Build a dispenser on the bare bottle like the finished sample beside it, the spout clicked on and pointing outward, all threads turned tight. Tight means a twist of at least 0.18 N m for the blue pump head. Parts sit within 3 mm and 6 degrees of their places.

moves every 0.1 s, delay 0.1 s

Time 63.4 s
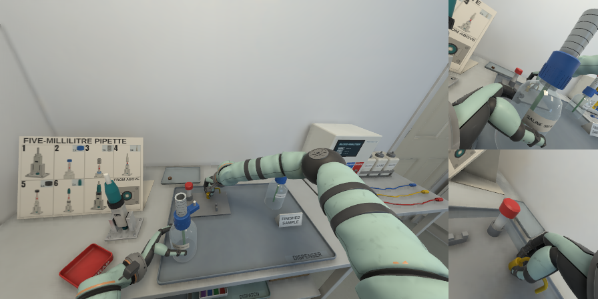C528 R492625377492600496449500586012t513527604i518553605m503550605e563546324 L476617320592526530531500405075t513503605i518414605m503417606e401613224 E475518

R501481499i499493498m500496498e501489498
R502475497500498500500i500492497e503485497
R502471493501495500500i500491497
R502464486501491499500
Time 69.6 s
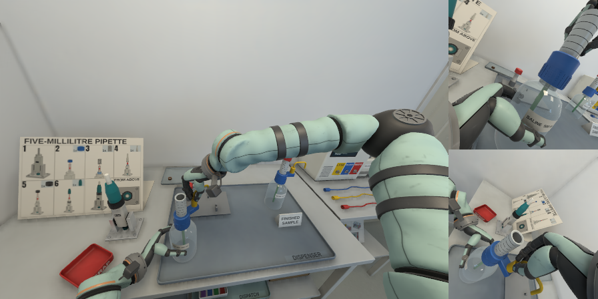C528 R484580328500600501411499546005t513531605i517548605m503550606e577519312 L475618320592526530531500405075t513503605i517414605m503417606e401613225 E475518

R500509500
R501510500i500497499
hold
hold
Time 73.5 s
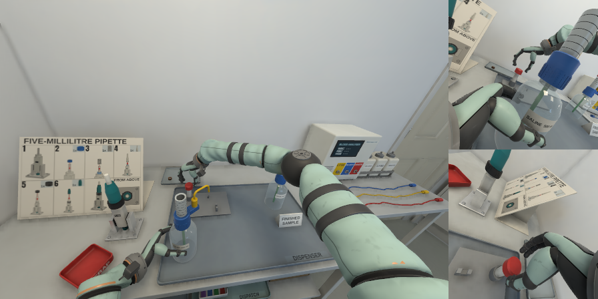C528 R470607373500600500407500537047t512509605i518569605m504569606e550549324 L476618320592526530531500405075t513503605i517414605m503417606e400612224 E475518

R500506498t500504500i500495500m500494500
R500500499t500504500i500495500m500494500
Rt500504500i500495500m500494500
Rt500505500i500494500m500494500
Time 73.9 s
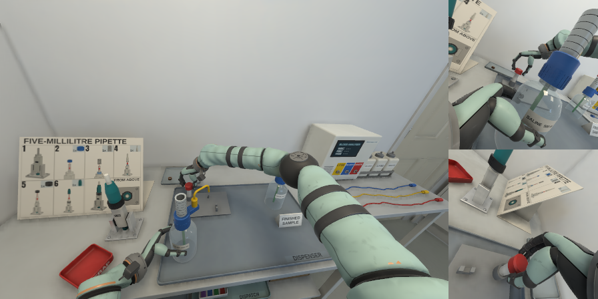C528 R470612373500600500407500537036t513514605i518564606m504562606e550550325 L476618320592526530531500405075t513503605i517414605m503417606e400612224 E475518

Rt500505500i500494500m500494500
Rt500500499i500494500m500499500
Rt500505499i500497499m500497499
Rt501517496i500491497m500494497
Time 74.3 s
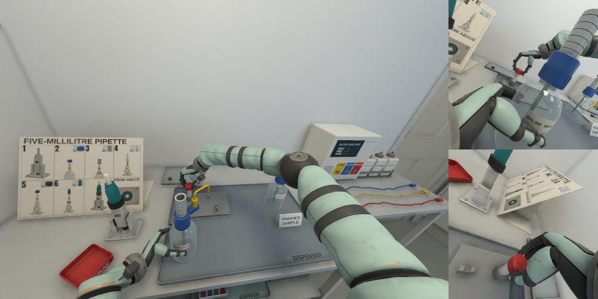C528 R470611373500600500407500537029t513515605i518558606m504557606e550550325 L476618320592526530531500405075t513503605i517414605m503417606e400612224 E475518

Rt502527492i499486495m500491496
Rt502523494i499488496m500493497 Lt500465498i501512503
R501497498i499487496m500492497
R501488498
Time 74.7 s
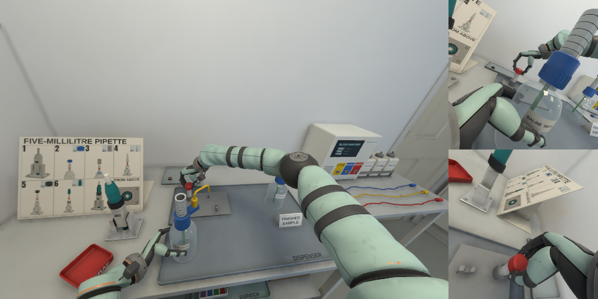C528 R470612373500600500407500537026t513518604i518557605m503556605e550550325 L476618320592526530531500405075t513503605i518414605m503417606e400612224 E475518

R500478498
R500468496
R501461491
R503457479
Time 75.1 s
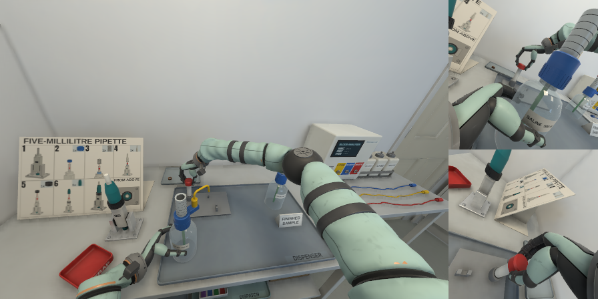C528 R470603373500600500407500537027t513517604i518557605m503556605e551546324 L476618320592526530531499405075t513503605i518414605m504417606e400612224 E475518

R505456468t502523494e516466493
R506454463t502526492i499484495m501491497
R505453461t503529490i499483494m501490496
R505454459t503530490i499482494m501489496
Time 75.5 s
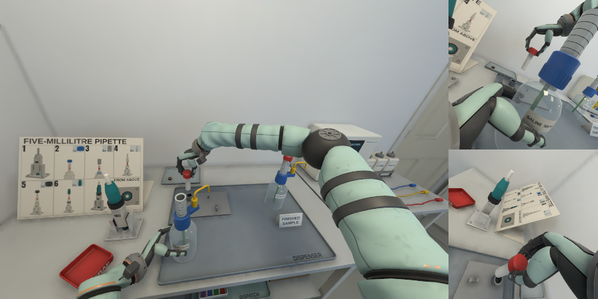C528 R471585361500600501407500537026t513518604i518557605m503556605e559531321 L475618320592526530531499405075t513503605i518414605m504417606e400612224 E475518

R505454459
R505454460
R505454460e509473484
R505456460e508474483
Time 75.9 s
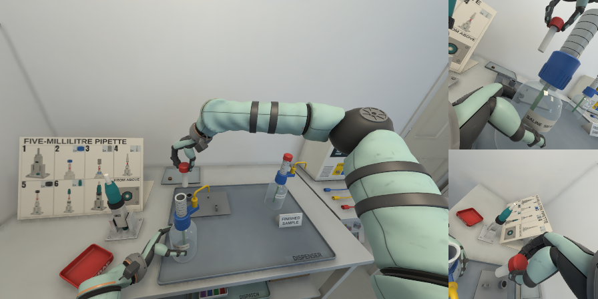C528 R473568346500600501407499537026t513518604i517557605m503556605e566519315 L475618320592526530531499405075t513503605i518414605m504417606e400612224 E475518

R505460460e508478484
R504473465
R504486470
R503496476
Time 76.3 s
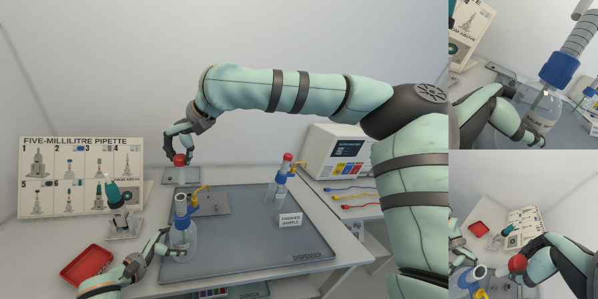C528 R475550330500600501407499537026t513518604i517557605m503556605e570509308 L476617320592526530531499405075t513503605i518414605m504417606e400612225 E475518

R502502482
R501502490t502526491i500483494m500490496
R501500496t501521494i500487496m500492497
hold
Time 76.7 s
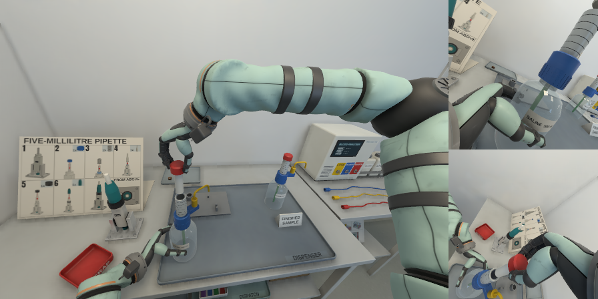C528 R476550321500600500407500537026t513518604i517557605m503556605e572507306 L475617320592526530531499405075t513503605i518414605m504417606e400612225 E475518

hold
R500504500499500500500t501525492i499485495m501491496
R499509500498500499500t502530490i499481494m501489496 Lt501465498i499512503
R500510500t503530489i499481493
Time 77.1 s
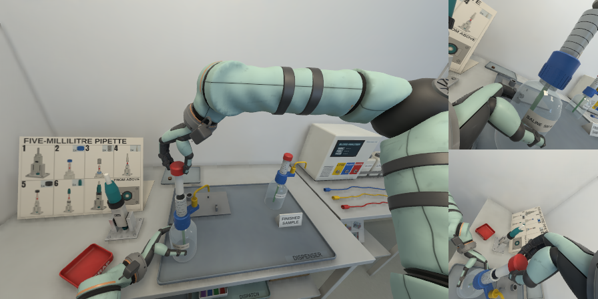C528 R476550320500600500407500537026t512518604i518557605m503556605e572507306 L475617320592526530531499405075t513503605i518414605m504417606e400612225 E475518

R500509500
R501509499t503530489
R501511498
R500515499t504534487i499478492m501487495
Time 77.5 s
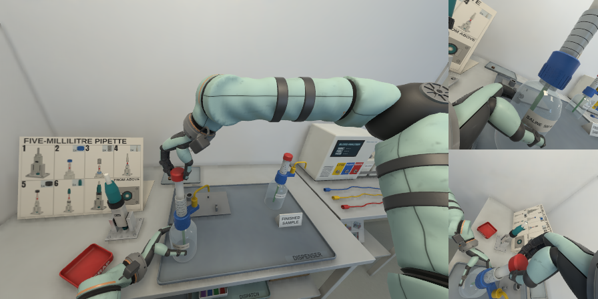C528 R476555321501600498407501537026t512518604i518557605m503557605e571509308 L476617320592526530531499405075t513503605i517414605m503417606e400612225 E475518

R500518500t504537483i499475490m501485494
R500520500t505541480i499473488m501484493
R500520500
R500518499e498505504
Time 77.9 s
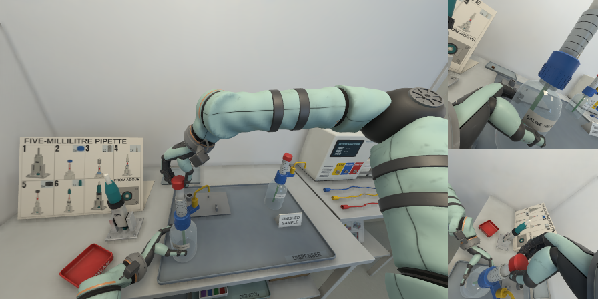C528 R476562321501600499407501537025t511519604i520556605m504556605e571511310 L475617320592526530531500405075t513503605i517414605m503417606e400612225 E475518

R500516499t508541480e498503503
R500513499e498503503
R500512500e498504503
R500511500
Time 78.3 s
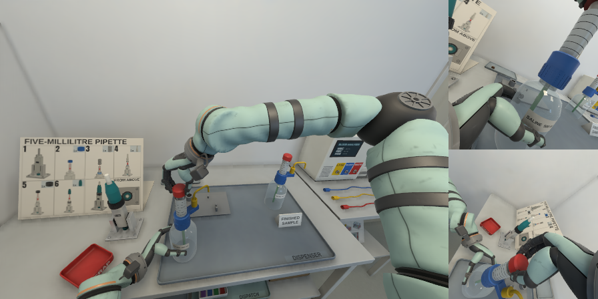C528 R476568321501600498407501537025t510518604i520555605m504556605e570513311 L475618320592526530531500405075t513503605i517414605m503417606e400612225 E475518

R500510500
R500510500
hold
hold
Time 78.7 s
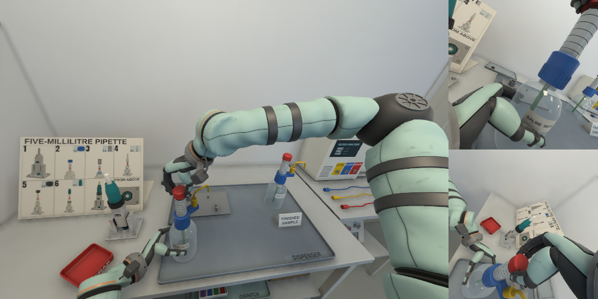C527 R476569321500600499407501537025t510518604i520555605m504556605e570513311 L475618321592526530531500405075t512502605i517413605m503416606e400612226 E475518

R500511500t508545476i496474487m500484493
R501513500t509547474i496472486m500483493
Rt509548473
hold
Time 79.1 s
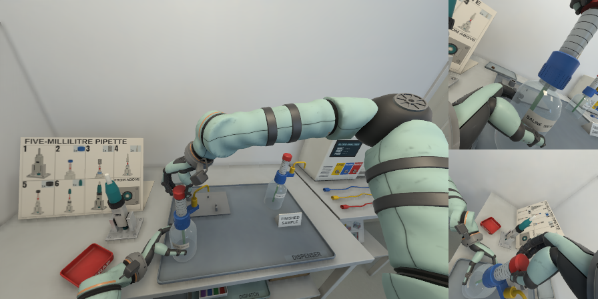C527 R476570321500600499407501537024t509518604i520554604m503555604e570513312 L475618321592526530531500405075t513502605i517413605m503416606e400612226 E475518

hold
R501514500
R501515500
R501514501
R501513501
